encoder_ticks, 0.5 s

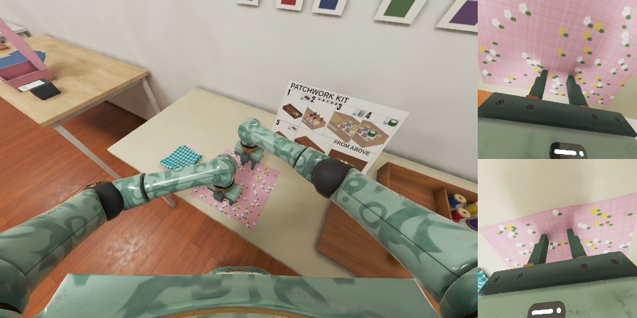R joints 62 0 -66 49 79 -99 102, 546 -35 14, 1 0 -100, -46 -89 -1, 38. L joints 52 20 -78 98 84 -111 82, 383 53 14, 0 1 -100, -47 -88 -1, 38. Torso joints 347. Base. Head 1 53. Camera 137 1 595, 60 1 -80, 1 -100 0
2750,2049,1294,2603,2948,924,3207,38,2638,2275,1162,3168,3009,780,2976,38,347,0,0,2048,2056,2648

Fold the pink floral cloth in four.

2747,2047,1293,2598,2943,933,3202,38,2636,2271,1161,3159,3004,782,2978,38,346,0,0,2048,2055,2649
